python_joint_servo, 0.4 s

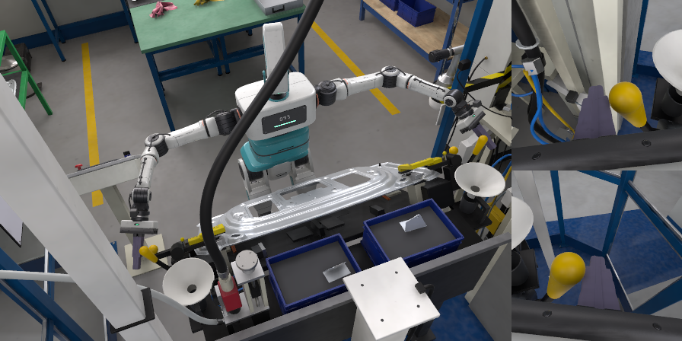R joints 126 95 -120 79 73 -42 15, 519 -740 189, 73 -35 -59, -43 -90 0, 0. L joints 83 90 -79 66 86 -39 3, 525 781 194, 73 35 -58, 43 -90 -1, 0. Torso joints 330. Base. Camera 1439 -454 1492, -67 15 -73, 32 94 -10
right.servo_j([2.207, 1.660, -2.099, 1.384, 1.282, -0.740, 0.270])
right.gripper.move(0.000)
left.servo_j([1.442, 1.568, -1.388, 1.152, 1.506, -0.674, 0.045])
left.gripper.move(0.000)
torso.move(0.330)
base.move(0.000, 0.000, 0.000)

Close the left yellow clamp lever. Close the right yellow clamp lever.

right.servo_j([2.221, 1.677, -2.042, 1.500, 1.198, -0.825, 0.363])
left.servo_j([1.459, 1.602, -1.356, 1.285, 1.408, -0.723, 0.171])
